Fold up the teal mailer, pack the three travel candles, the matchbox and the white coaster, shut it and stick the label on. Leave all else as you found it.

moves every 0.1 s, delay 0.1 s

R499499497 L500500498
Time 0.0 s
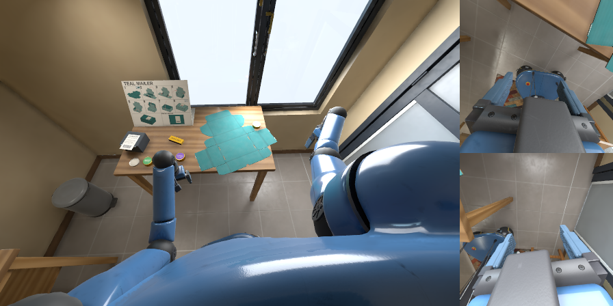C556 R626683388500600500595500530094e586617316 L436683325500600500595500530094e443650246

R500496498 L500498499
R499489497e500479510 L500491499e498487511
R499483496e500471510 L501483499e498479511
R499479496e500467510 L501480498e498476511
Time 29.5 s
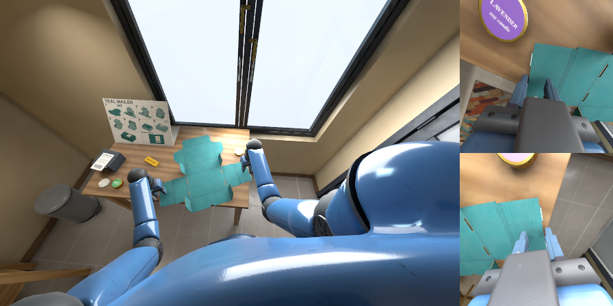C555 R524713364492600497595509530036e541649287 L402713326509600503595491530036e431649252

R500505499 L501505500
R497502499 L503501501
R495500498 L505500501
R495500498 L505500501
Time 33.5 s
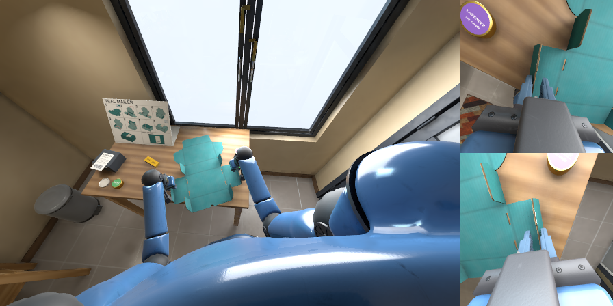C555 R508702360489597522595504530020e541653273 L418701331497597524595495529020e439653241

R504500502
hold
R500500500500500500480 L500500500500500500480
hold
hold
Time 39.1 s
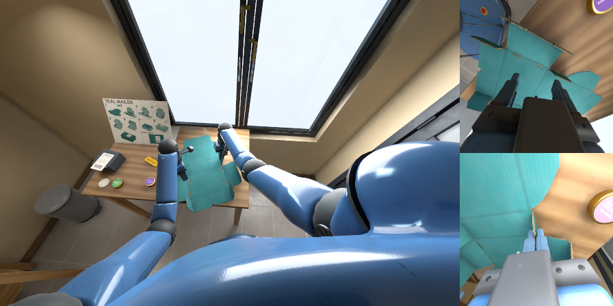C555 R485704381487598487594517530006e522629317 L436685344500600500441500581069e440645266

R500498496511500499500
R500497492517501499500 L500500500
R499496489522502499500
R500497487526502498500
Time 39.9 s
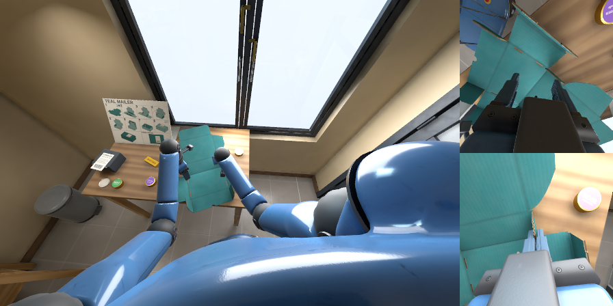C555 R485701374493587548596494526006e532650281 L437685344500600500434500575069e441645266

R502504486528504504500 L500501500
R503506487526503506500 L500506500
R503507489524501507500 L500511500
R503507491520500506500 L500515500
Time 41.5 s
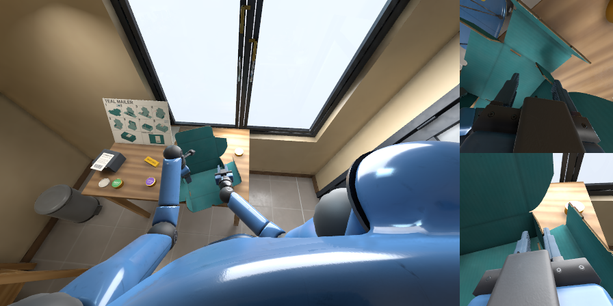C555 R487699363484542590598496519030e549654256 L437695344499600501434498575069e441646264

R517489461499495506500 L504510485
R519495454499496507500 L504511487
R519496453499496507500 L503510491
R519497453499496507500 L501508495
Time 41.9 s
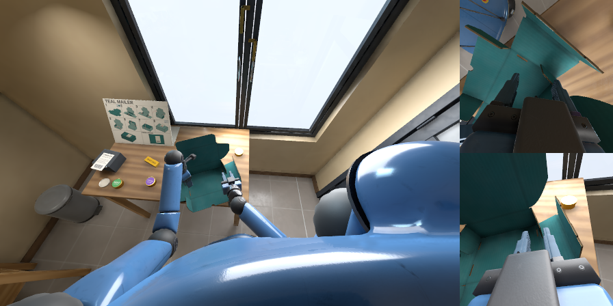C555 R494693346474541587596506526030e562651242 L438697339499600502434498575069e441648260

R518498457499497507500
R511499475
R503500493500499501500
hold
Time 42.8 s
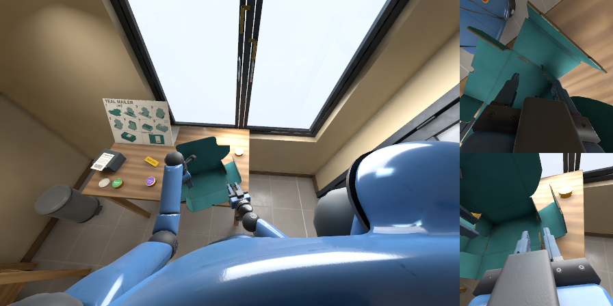C555 R500692331467540586594514530030e578644232 L438698338499600502434498575069e442649258

hold
R499501501
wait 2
R499510501499500501500
R499519500499500501492
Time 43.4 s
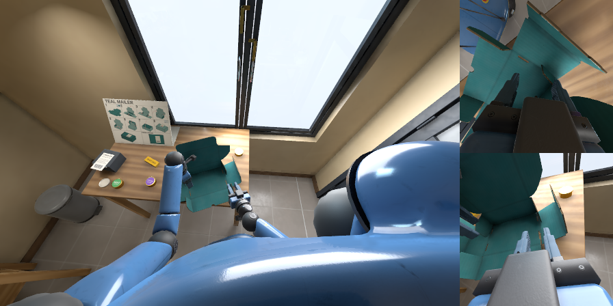C555 R500692331467540586594514530030e578644232 L438698338499600502434498575069e442649258

R499522500
R499521500500500500486
R500514501
R500506501500500500480
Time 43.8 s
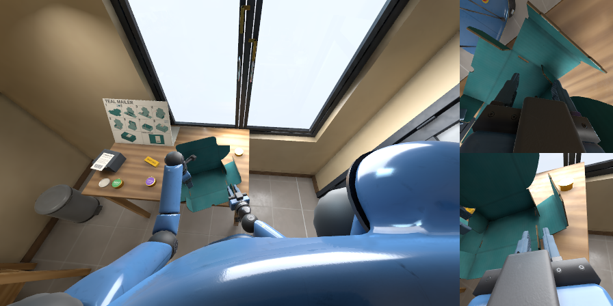C555 R500701331467540585594515530020e576645234 L438698338499600502434498575069e442649258

hold
R500502500
hold
R500502501499500500500
R500501503495500498500
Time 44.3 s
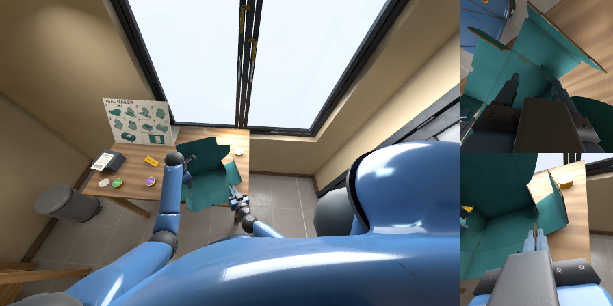C555 R500703331467540586594515530006e575646235 L438698338499600502434498575069e442649258

R499500505491500495500
R498499506488500494500
R497499507486500494500
R497499509484500493500
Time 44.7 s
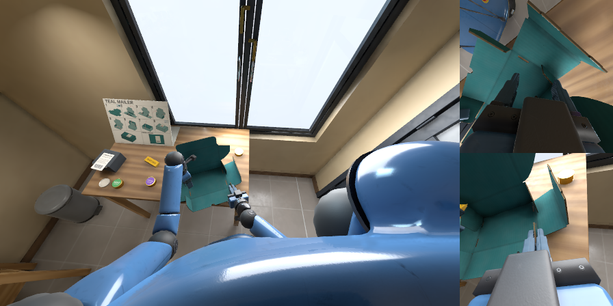C555 R500702333469551580595513528006e572646234 L438698338499600502434498575069e442649258

R496500511480499491500
R494500512476499490500
R492501513474499489500
R492503514473499489500
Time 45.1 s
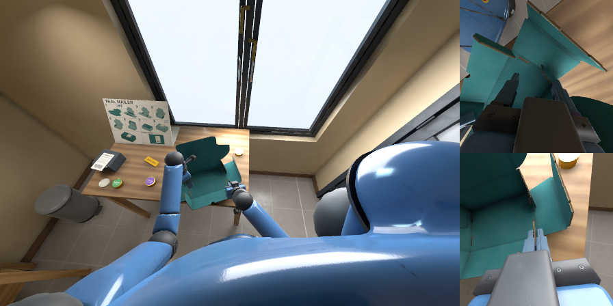C555 R498701337477576560596509526007e561650240 L438698338499600502433498575069e441649258

R493505514472499489500
R494507513472498489500
R495509513473498489500
R495510512475499489500
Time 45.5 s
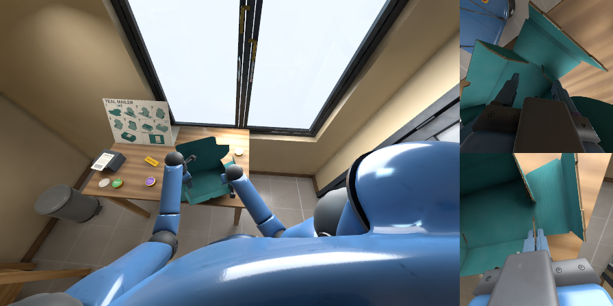C555 R495702342489597523596504527006e544654262 L438698338499600502433498575069e442649258

R496511510477499490500
R497511508480499492500
R498510506484499494500
R498510505488499495500 L500505500497501498500
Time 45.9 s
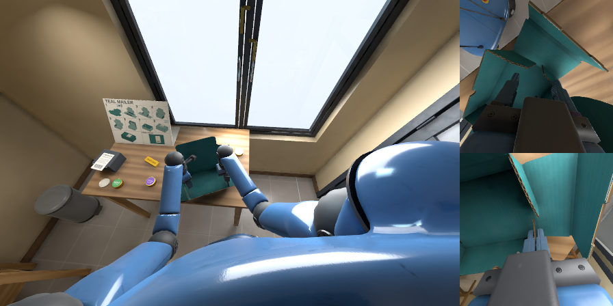C555 R493705346503599486596501530006e531649285 L438698338499600502433498575069e442649258

R499512504 L500503499494504497500
R499515504 L499502499491507496500
R500516503 L497502498490513496500
R501516502 L496502497492518496500
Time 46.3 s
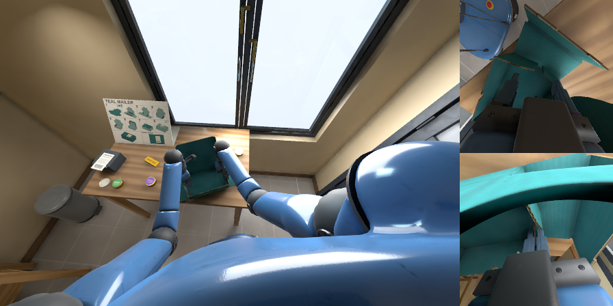C555 R493707349508596475595501531007e527645294 L438697338501600496437504578069e441647262

R501514500 L495504497496522496500
L495506497500522497500
L497508498505515500500
L499509498508508502500
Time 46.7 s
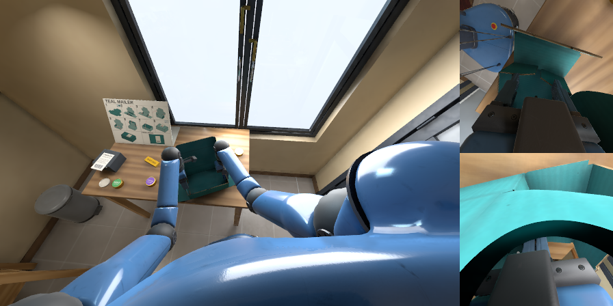C555 R492709350508597475595501531006e526645295 L436697337503600491463509592068e440647263

L500509499505503501500
R502508497500500499526 L500508499502501500500
R502504498
R501494499503501500500
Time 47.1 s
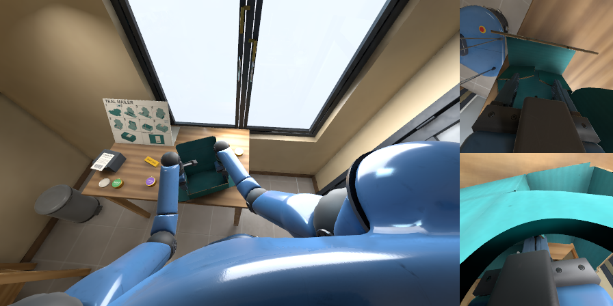C555 R492709349508596474595500531006e526645295 L435697337500600501469499595068e441649257

R502476500509502502500 L500508498
R503461503514503505520
R507458506514502507500
R513462511511501510511
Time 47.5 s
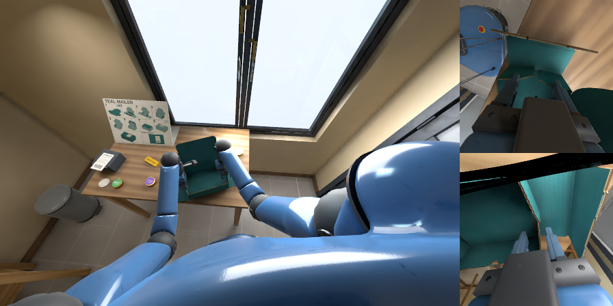C555 R493699349503599486596501529039e530648288 L435697337500600501469499595068e441649257

R520468517508501513500
R525475519506500516510
R526488517504500518500
R526502512502501520510
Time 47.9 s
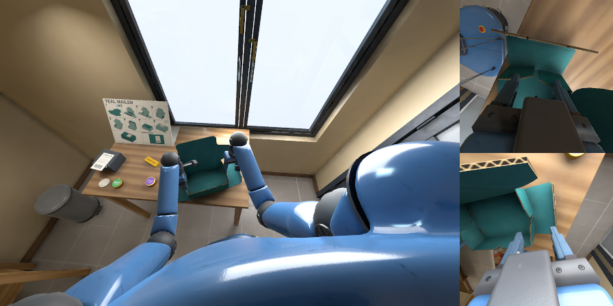C555 R501684355483599500594516529060e537650283 L435697337500600501469499595068e441649257

R524516507501502522500
R520523504500503520500
R511515502500502512500
hold
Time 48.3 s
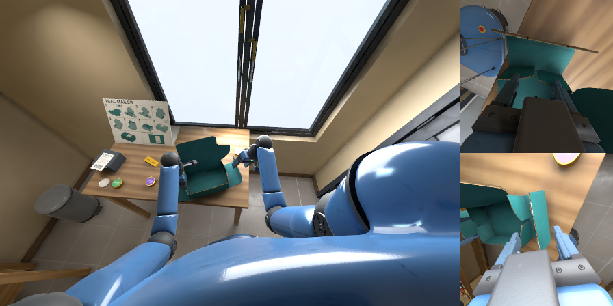C555 R512689358453588502585545527070e544652279 L435697337500600501469499595068e440649257

hold
hold
hold
R492516501
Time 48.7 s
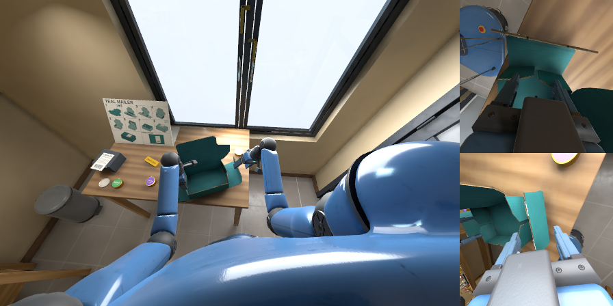C555 R513690358450587503584547527070e545652278 L435697337500600501469499595068e441649257

R484531502
R482533502
R483529502500501499506
R485525501
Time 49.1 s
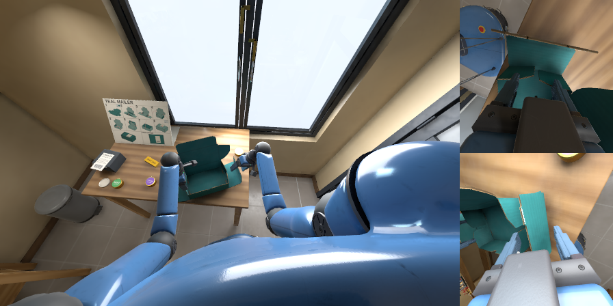C555 R508701359450587502584547527070e544652278 L435697337500600501469499595068e440649257

R488519501500500501515
R489505500500500503500
R488491498499500504507
R488485498498500505500
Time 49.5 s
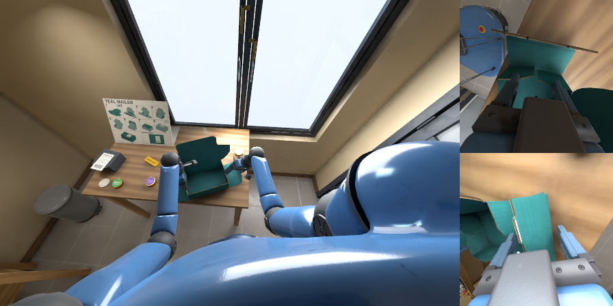C555 R502708359449586503583549526085e543652278 L435697337500600501469499595068e440649257

R489482498498500506500
R488480497498500507500
R485479496497500508500
R484480496497500509500
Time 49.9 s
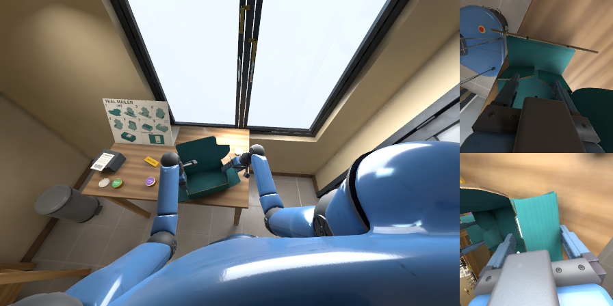C555 R497700357442581501579556525092e543652278 L435697337500600501469499595069e440649257

R484482496497500509500
R484486496497500508500
R484489496498500507492
R483491496499500505500
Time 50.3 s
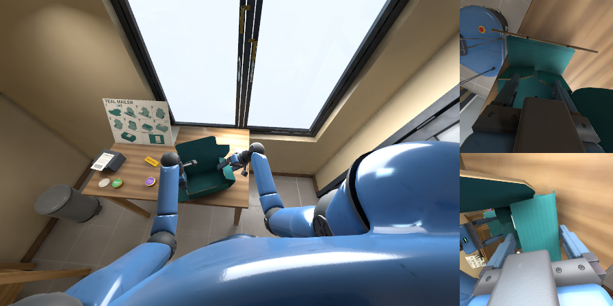C555 R490692355432573497571567522092e542652278 L435697337500600501469499595068e440649257

R484494496499500503467 L501508498
R492501497500500500500
R501508499501500497500
R504511500500500497500
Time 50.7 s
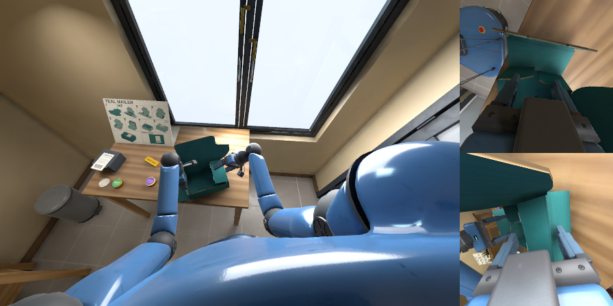C555 R485689353430571497569569522073e542652277 L435697337500600501469499595068e441649257

R504511500500500498495
R503508500
R500504500500500499500
R498503500503501494500
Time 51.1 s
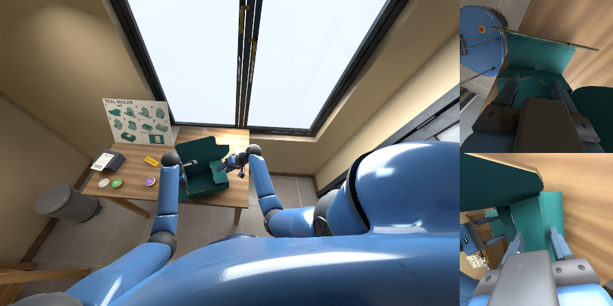C555 R487693353432573498571567523055e542652276 L435697337500600501469499595068e440649257

R497504500506502489500
R497505500508503486500
R497505501509503485500
R496505502510503486500
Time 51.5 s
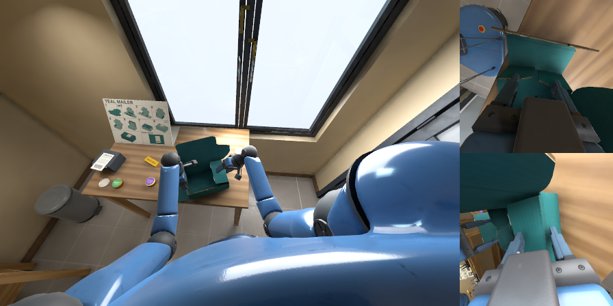C555 R486695353444582506581553525055e541653273 L435697337500600501469499595068e440649257

R497506502510502486500
R497507502510502486500
R497508502510502486500
R498509502510501486500
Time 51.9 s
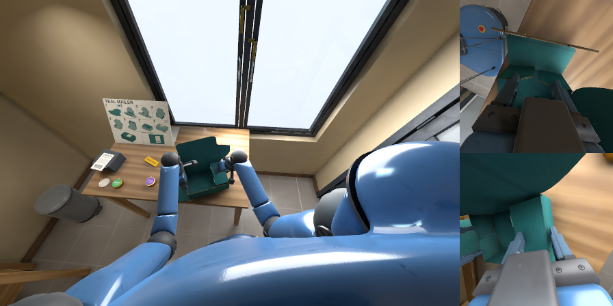C555 R485697354464591521591530529055e540653270 L435697337501600501469499595068e440649257

R499509503510501486481
R500512505512501489500
R501516506513501492473
R504517506511500496500
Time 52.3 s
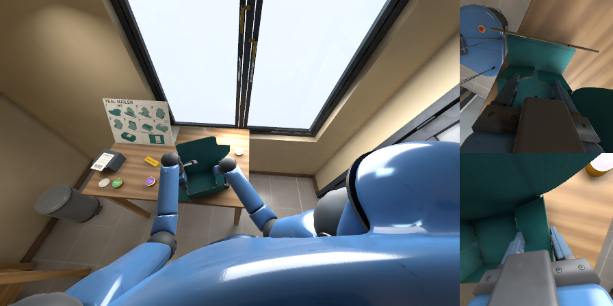C555 R485701355483591537595506530055e540654267 L436697337501600501469499595068e441649257

R505518505507499499490
R507518506504500497490
R511518507502501494500
R510514506502501494500
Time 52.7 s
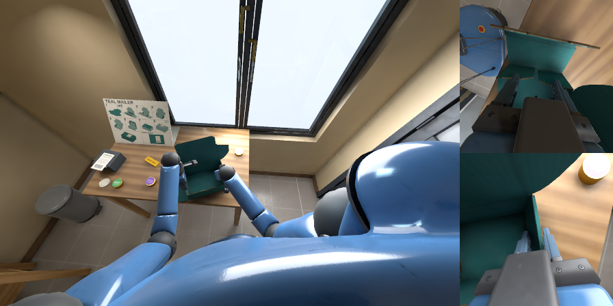C555 R487707358487586549595497530029e542654265 L436697337500600501469499595069e441649258

R508511504501500494500
R507510502500500495500
R506510502501501495500
R506510502501501495500
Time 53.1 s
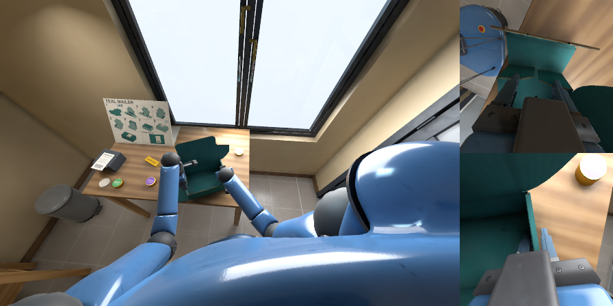C555 R490710359493586551595490530021e542654265 L436697337500600501469499595069e441649258

R506510502500500496500
hold
R506510502
hold
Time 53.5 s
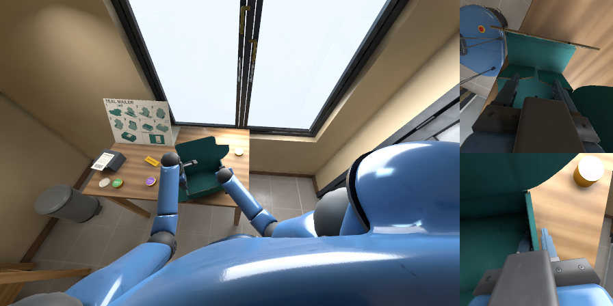C555 R490711359496585552594486531022e541654266 L436697337500600501469499595069e441649258

hold
R506513502
R506516502
R506517502
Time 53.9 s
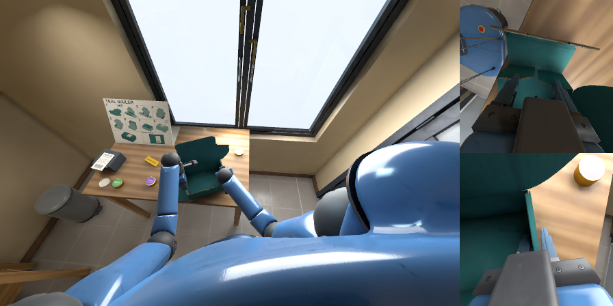C555 R490711359496585552594486531022e541654266 L436697337500600501469499595068e441649258

R506517502
R505517502
R505519502
R504520502501501498500
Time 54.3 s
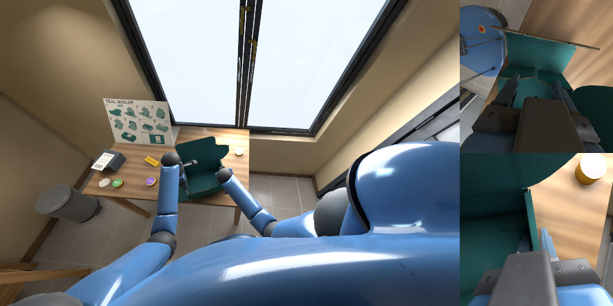C555 R490712359496586551594486531021e541654267 L435698338500600501469499595068e441649259

R504520502 L501505499499501500500
R504520502 L499490499500504500503
L496473499502510499503
R505516502 L490471501507521497500
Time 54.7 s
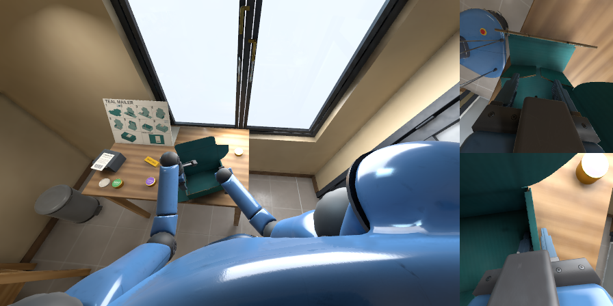C555 R489712359496586550594486531021e540654267 L435694336500600502474498597069e441649258

R504511502 L486480500509532496500
R504508502 L484485499510537496500
R503505502 L484487498511538496500
R503504503 L484492495512537496500
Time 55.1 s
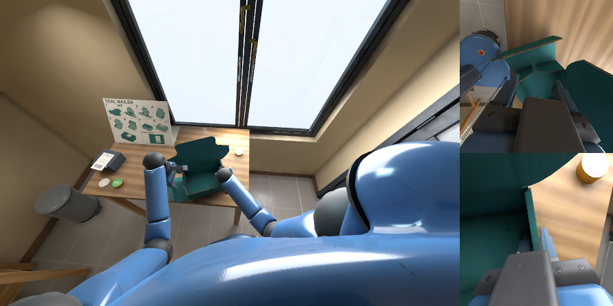C555 R490712358497587550594486531021e541654266 L429684335510598514522484596071e438650253

L483498492513537497500
R503505502 L482507490515536498500
L481514490517535498500
L481518488518536498500
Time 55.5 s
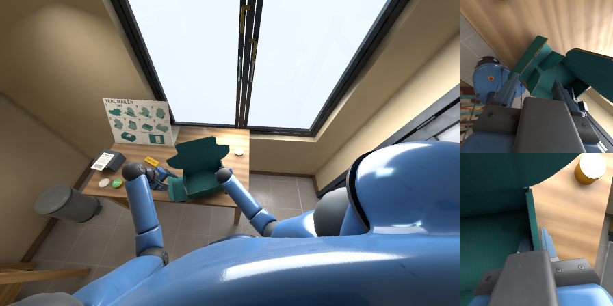C555 R490712358498586550594485530021e541654266 L421684331526593525567464564071e436652246

L482519488517533498500
L489513493510520499500
L496505498
L500500501500501501500
